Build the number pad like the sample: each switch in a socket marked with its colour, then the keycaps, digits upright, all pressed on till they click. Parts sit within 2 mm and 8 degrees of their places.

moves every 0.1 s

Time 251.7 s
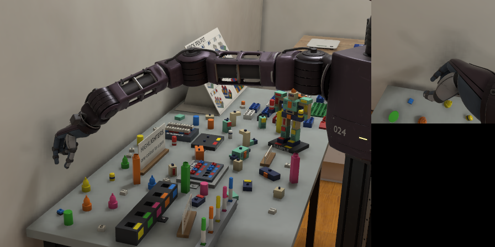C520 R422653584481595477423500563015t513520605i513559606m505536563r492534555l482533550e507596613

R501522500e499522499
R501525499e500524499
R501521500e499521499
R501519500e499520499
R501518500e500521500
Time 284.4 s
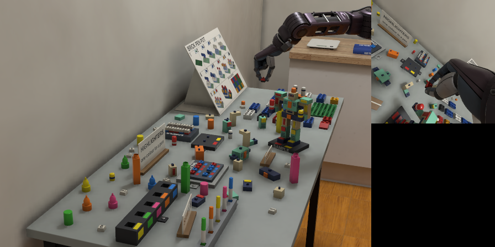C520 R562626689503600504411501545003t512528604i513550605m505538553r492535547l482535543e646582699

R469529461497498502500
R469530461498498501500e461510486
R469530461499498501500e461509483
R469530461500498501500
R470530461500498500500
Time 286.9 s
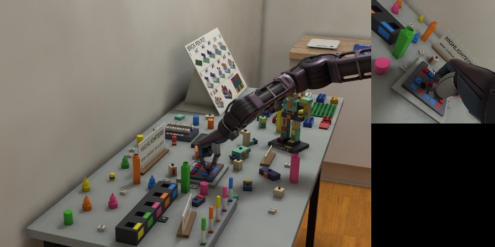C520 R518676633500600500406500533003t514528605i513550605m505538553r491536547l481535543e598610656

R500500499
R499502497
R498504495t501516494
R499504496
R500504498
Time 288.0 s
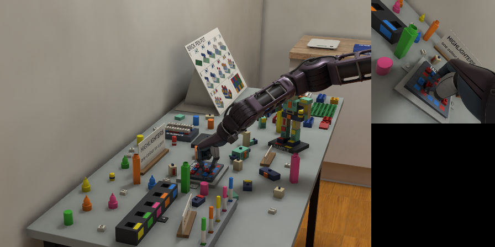C520 R518677632500600500406500533003t513529604i513550605m505538553r491536547l481535543e597611654

R501496499500502500500
R501498498500502500500
R501501498
R501503498
hold
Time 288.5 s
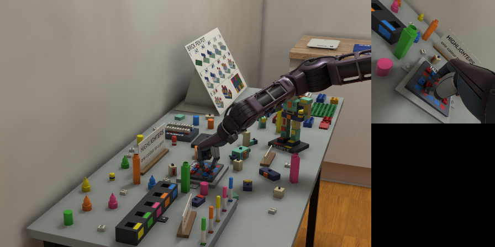C520 R518678631500600500406500535003t513529604i513550605m505538553r491536547l481535543e597612654

R500501499
hold
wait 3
R501499499
R502499500
hold
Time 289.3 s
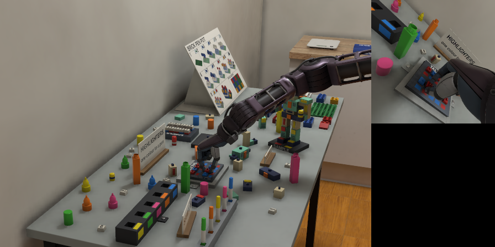C520 R518678631500600500406500535003t513529604i513550605m505538553r491536547l481535543e597612654

hold
hold
R500500499t500508498i501493498
R500500499501500499500t500501500i500499500
R500500498t500498500i500502500
Rt500496500i499504500
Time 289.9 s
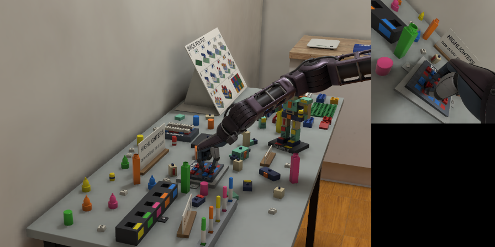C520 R518678631501600501406501535006t513526605i513552606m505538553r491536547l481535543e597612653

Rt500493499i499508499m500500502r500500501l500500501
Rt500493499i500509499m500499506r501497503l501498504
Rt500496500m500499504r500499504l500499503
R500497499i500501500m500499505r500498504l501498504
R501490499m500500504r500499505l500500503e498491503
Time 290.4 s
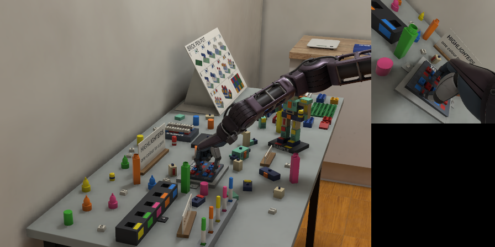C520 R518678631501600501406501535016t513520604i513560605m505537558r491534551l481534546e597612653

R502484499499501499500m500500504l500500501
R507487497497501493500m500500502r500501503l500500501
R511494494495501488500m500500501r500500502l500500501
R509498495496500490500m500500501r500500501l501499502
Rl501500501
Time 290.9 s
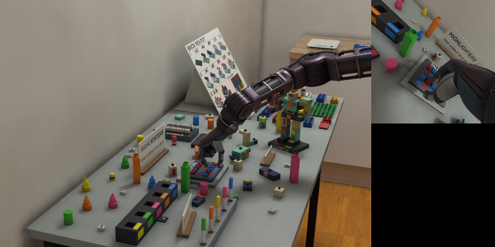C520 R522673630513599495408514536015t513520604i513559605m506537562r492534555l482533549e596608654

hold
Rl500500501
R501500499
R501503499
R501506499
R501510499
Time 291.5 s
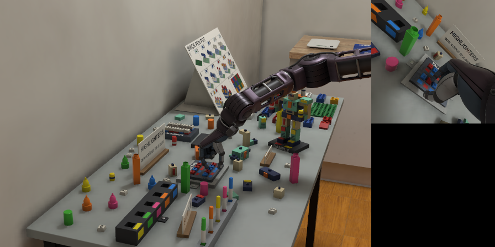C520 R522675630513599495408514536015t513520604i513559605m506537562r492534555l482533550e596608653

R501513499
R502517499
R503520498
R503520498500500498500i500504502
Ri500504503
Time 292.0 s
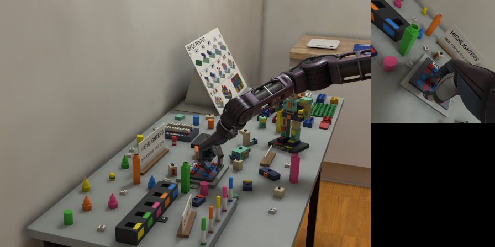C520 R521677630511599496407511536013t513520604i513555603m506537562r492534555l482533550e596610652

hold
Ri500507504
R505515498t500499500i500509504
R503504498i500511503
R501492500500500498500i500511503
R503483510504497505500i500510501e505485521
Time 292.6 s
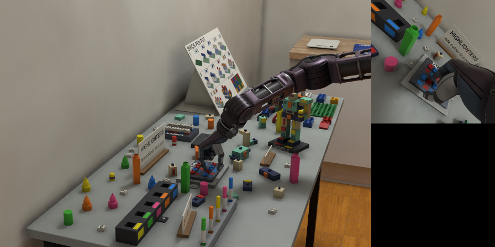C520 R521675630512599496408512536018t513519605i513563607m506537562r492534555l482533550e596609653

R509475520507493511500i500500499
R516471530506489508500i500495498
R518469537505487503500
R518471541504485499500i500497499
R518474543504485498500e529477537
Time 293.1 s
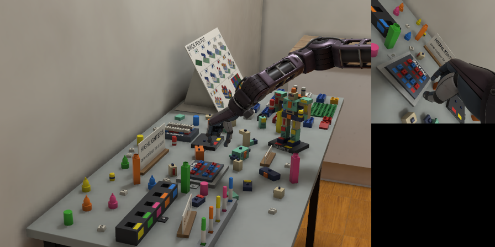C520 R527663645501600506402499520017t513519604i513561605m506537562r492534555l482533550e606599674

R519478545505484499500e529478533
R520482544505484500500
R517487537504487500500
R512493527503491500500
R506497514502495499500
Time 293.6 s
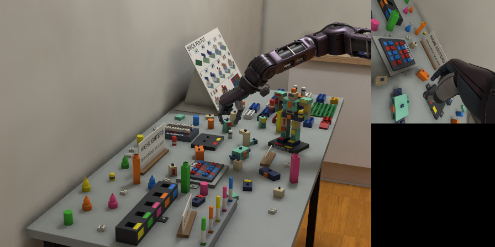C520 R536653668498599514400499493017t513519604i513560605m506537562r492534555l482533550e620591688

hold
R500500499501500500500
hold
hold
hold
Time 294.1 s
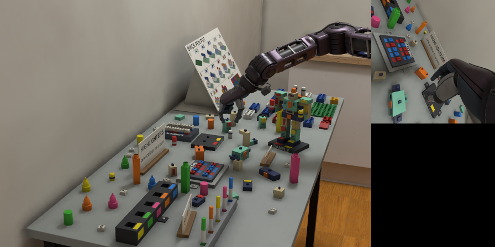C520 R537653669499599515400500491017t513519604i513560605m506537562r492534555l482533550e621591688

B503502506
B507505517
B513509529
B518512540
B522515550
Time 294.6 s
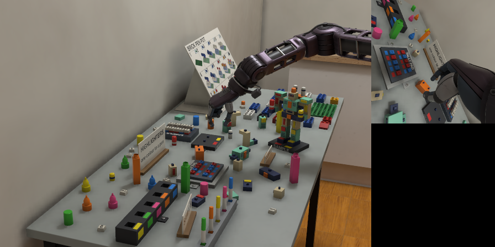C520 R525653657497599515401500484017t513519604i513560605m506537562r492534555l482533550e607591682

B525518558
B528521566
B531524572
B532525576
B533525578
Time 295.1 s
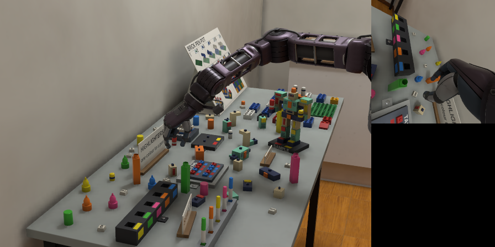C520 R495653618494599514407500462017t513519604i513560605m506537562r492534555l482533550e565591657

B533525579
B533525577
B531524573
B529522567
B526520562
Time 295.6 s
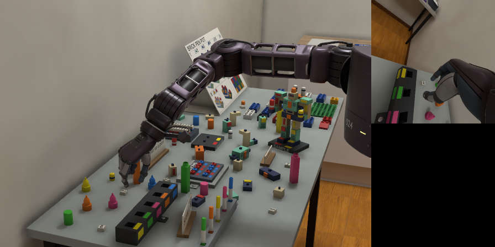C520 R469653554490599512423500436017t513519604i513560605m506537562r492534555l482533550e528591618

B522516552
B519513543
B514510532
B509506521
B504502509
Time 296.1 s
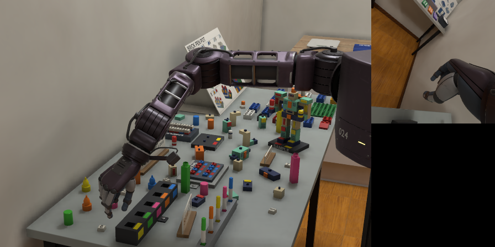C520 R464653522489599510434500425017t513519604i513560605m506537562r492534555l482533550e513591594

hold
hold
hold
hold
R496503511501495501500
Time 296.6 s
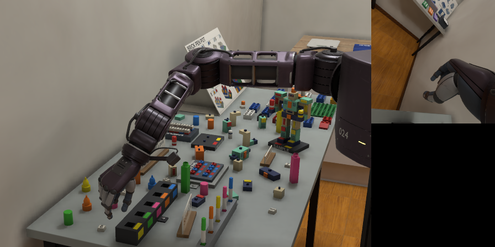C520 R464653522489599510434500425017t513519604i513560605m506537562r492534555l482533550e512591594

R490507526502490502500
R486512537502487503500
R484517541503485504500
R483522542503484505500
R483526541502484505500
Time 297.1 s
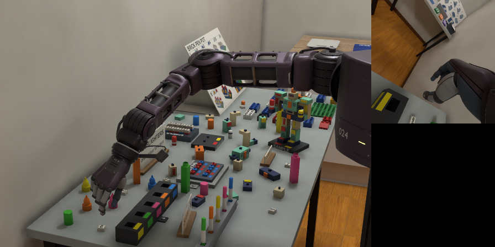C520 R457659538482598511451500413017t513519604i513560605m506537562r492534555l482533550e516595604

R484529540502484505500
R486529537502485505500
R489526529501488504500
R493519520501492503500
R497510510501495502500
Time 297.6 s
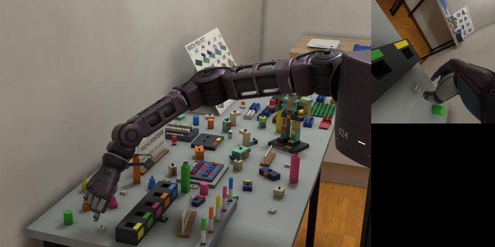C520 R449674557473596507473499404017t513519604i513560605m506537562r492534555l482533550e519608607

hold
hold
hold
hold
R503508498500499500500
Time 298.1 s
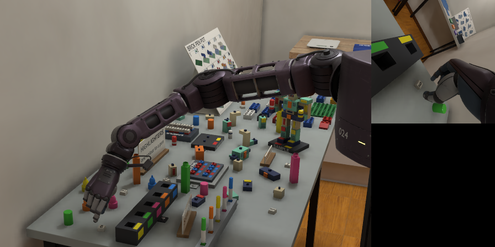C520 R449675558471596507476500403017t513519604i513560605m506537562r492534555l482533550e519609607

R505515497500497500500
R505517497
R503514498
R501509500
R501504500
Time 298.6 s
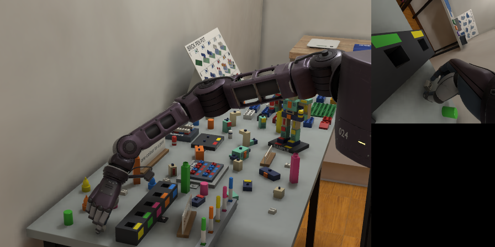C520 R450683558471596506479500402017t513519604i513560605m506537562r492534555l482533550e520614605

hold
hold
R501500499t500505500i499496500
hold
Ri500496500
Rt501505500i500495500
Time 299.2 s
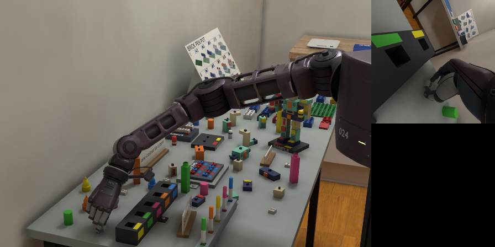C520 R450683558471596506479500402012t512522605i512557605m506537562r492534555l482533550e520614604

Rt501505500
Rt501505500i500495500
Rt501506500i501495500
Rt501506500i501495500
Rt501504499i501496499
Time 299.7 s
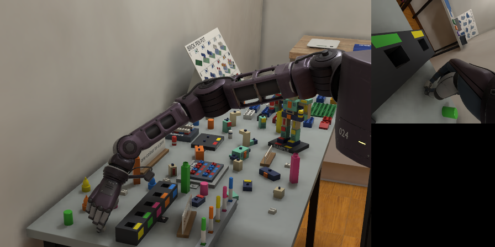C520 R450683557471596506479500402006t512526605i513553606m506537562r492534555l482533550e520614604

Rt501510497i501491497m500500498r500500498l501500498
Rt502515494i502486494m500500497
Rt502515494i502485494r500500497
R501498500t502516494i503484494m500500497l500500498
R501494500r500500498
R500489507500500499500t502514496i502487496m500500497r500500498l500500498e500491506
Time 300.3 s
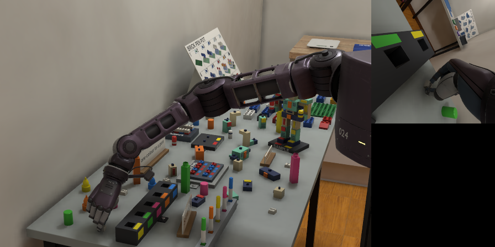C520 R450682558471596506479500402004t512528604i514551605m506537558r492533552l482533547e520614605

R500483519500501497500t502509498i501492498r500500498l501500498
R500477533499501495500t502508498i501493498m500500497r500500498
R501472543499502494500r500501498l500501498
R503472548498504493500t501508498
R506473550498505492500
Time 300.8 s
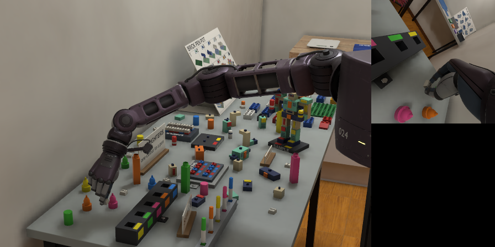C520 R450671575480598505475500403004t513527605i514552606m506537555r492534549l482534544e522607615

R509475551498507492500t501509497i501491497r500501499
R511476552498509492500t501511497i501489497m500500499l500501499
R515477551497512491500t501510497i501491497e516484526
R519477549496514491500t500509498r499501499
R524477547496517491500t500508498i501492498
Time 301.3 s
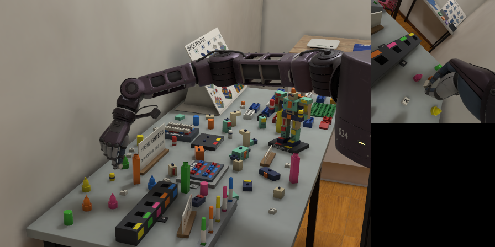C520 R456660600494600503460500408004t513527605i513551606m506537554r492535548l482535543e530599629

R528479545495519491500r500501500l500499501
R534483543495523492500t501509497m500500501
R539491540495526493500t502511497i502490497m500501500
R543501536496528495500t502512497i502488496r500500499l500501499
R545510531498529498500t502513496i502486495m500501499
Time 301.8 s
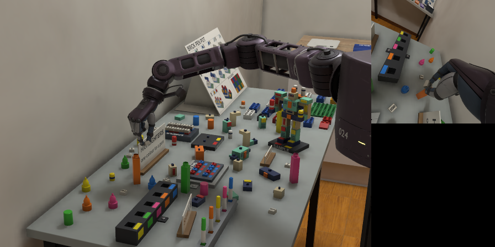C520 R475653625507599492424501435004t512528605i513551606m506538554r492536548l482534544e552592647

R544515524501528500500t502514495i502485494
R539515516505525502500t502516495i503484494
R534514511507522503500e528480507
R530513508507519503500e519480503
R525511504507516502500t502516494i502485494e515487502
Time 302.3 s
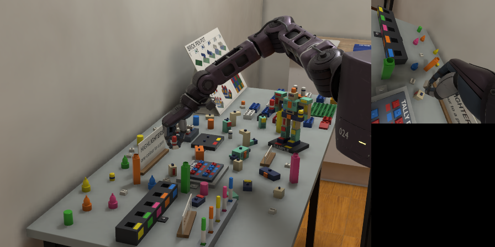C520 R495660634501600498403501474004t512528605i514551606m506538553r492536547l481535543e572580654

R522509501507514501500e515498503
R520508502507514501500e517506504
R520509503507514501500
R526512504510517500500
R538517504514525499500
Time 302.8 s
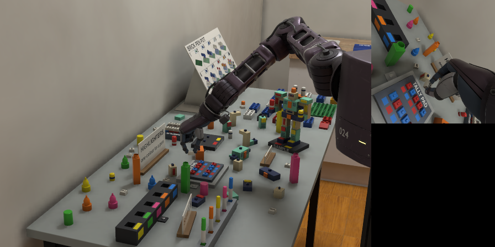C520 R506665636500600510400501497004t512528604i513551605m506538553r492536547l481535543e580583655

R542518503515529498500
R535515501512524498500
R523510501508516498500
R510505500504508499500
Rt502513496i502487495m500500499
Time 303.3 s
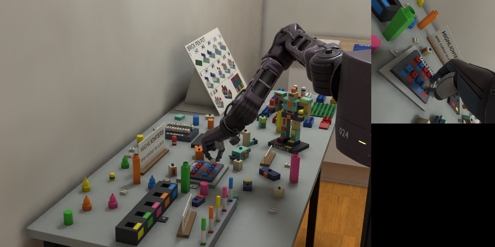C520 R523672638510596527407500536004t512528604i513551605m506538553r492536547l481535543e579588655

R500500499t501509497i501491497
Rt501507498i501493498m500499500
Rm500499501r500500501
Rm500499502l501499501
hold
R499500498
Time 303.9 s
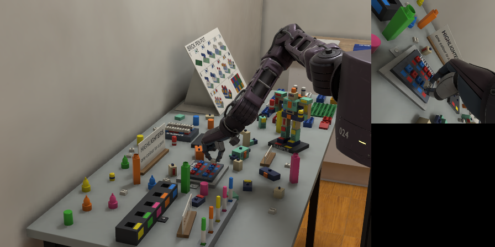C520 R523672638511596528407500536004t512527605i513551606m506537554r492536548l482534544e579588655

hold
hold
hold
R497500500
R494500502499500500500
R495500501
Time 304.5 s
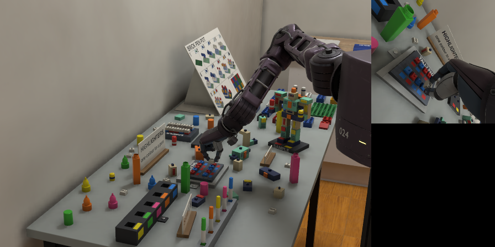C520 R521673639511596527407500536004t512527605i513551606m506537554r492536548l482534544e578588655

R498500500
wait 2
R501500500
R501500502
R501500502
hold
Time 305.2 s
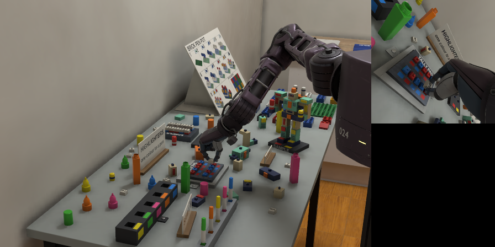C520 R521673640511596527407500536004t512527605i513551606m506537554r492536548l482534544e578588655

R500502499
R500504499
R500505499
R500505499
R500504499
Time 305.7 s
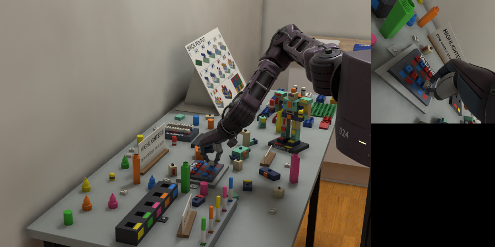C520 R521675640511596527407500536004t512527605i513551606m506537554r492536548l482534544e577588655

R500503499
hold
hold
hold
Rt500504499i500496499
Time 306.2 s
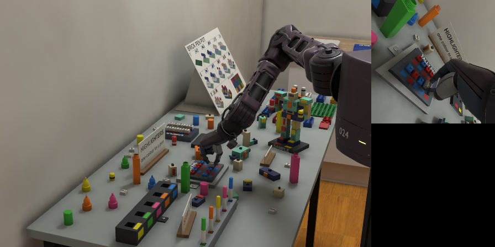C520 R521676640511596527407500536004t512527605i513551606m506537554r492536548l482534544e576589655

Rt500499500i500499500
Rt500498500i500502500
Rt500496500i500504500
Rt501492500i500508500m500500502r500500501l500500501
Rt501494500i500507500m500501503r500500503l500498502
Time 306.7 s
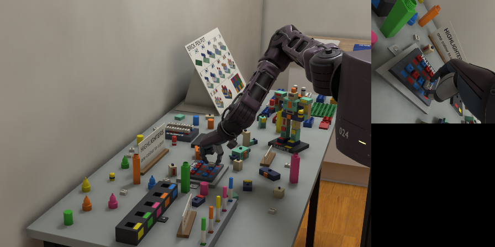C520 R522676640511596527407500536014t512521605i513558606m506537555r492536549l482534544e576589655

Rm500500504r500500503l500499505
Rt500499500m499500505r500498505l500499504
Rr500498503
Ri500499500m500500503r500499503l500500501
R500496499l500500501
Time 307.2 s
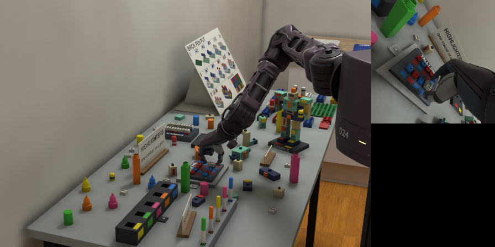C520 R521676640511596527407500536017t513519605i513561606m505537561r492534554l482533549e576589655

R500489499
R502488499497500499500m500500501r500500501
R506493498490500498500
R509497497484500497500e525493502
R510499497483501497500
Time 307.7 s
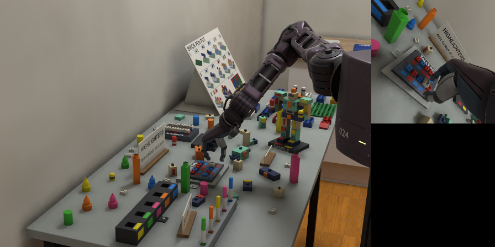C520 R524672639514598511407509536017t513519605i513560606m506537562r492534555l482533550e584586656

R507499498487501498500
R503500499493500499500
R501501499498500499500
R500503499
R499505499
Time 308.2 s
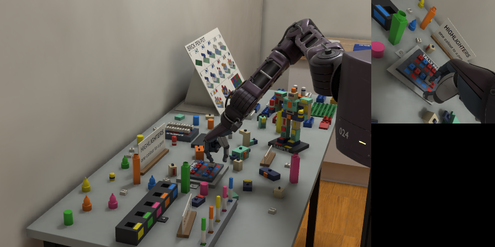C520 R526673638516599502407514535017t513519605i513559606m506537562r492534555l482533550e587584656

R499508499
R501512499i500501500
R501515499
R502516499i500503501
Ri500505502
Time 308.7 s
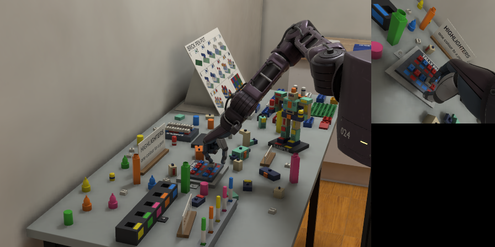C520 R525674639513599503407511535015t513519605i513555603m506537562r492534555l482533550e586585656

hold
Ri500508503
hold
R503508498i500510503
R501497499
R494489502501500501500i500510503
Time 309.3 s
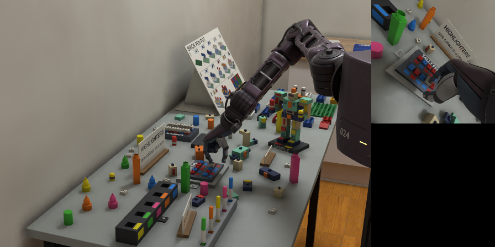C520 R525673639514599502407512536018t513519605i513562606m506537562r492534555l482533550e587585656

R484483507505500509500
R474479511506500511500i500498500
R465479515505500506500i500494499
R456480517503500501500
R452481516503500499500i500497499e471502498
